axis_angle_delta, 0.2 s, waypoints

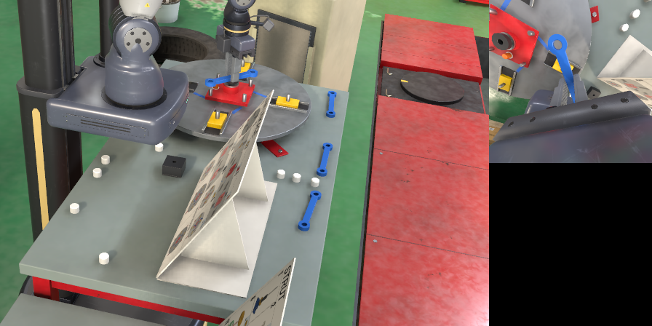R 285 114 210, 0 1 -100, 71 -71 -1, 15. Base. Camera 546 -1459 1011, -11 82 -56, 98 19 9

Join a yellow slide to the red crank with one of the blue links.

position: -0.4 4.4 -4.2; rotation: 0.04 0.01 1.00 14.8; gripper: 0.0
base: 0.0 0.0 0.0
